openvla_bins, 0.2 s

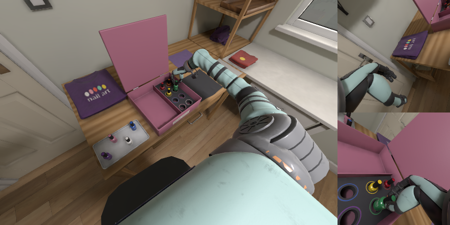R 46 -190 703, -7 53 84, -96 -27 10, 10, tips 12 25 104, 18 49 106, 4 48 105. L -532 112 304, -6 54 84, 28 82 -50, 46, tips 13 -9 105, 17 -69 106, 4 -68 106. Base. Head -32 52. Camera 590, 6 -53 -84

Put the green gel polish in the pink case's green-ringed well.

127 131 133 127 127 129 0 128 128 128 128 128 128 128 128 128 128 128 128 128 128 128 145 128 128 128 128 128 128 128 128 128 128 128 128 128 128
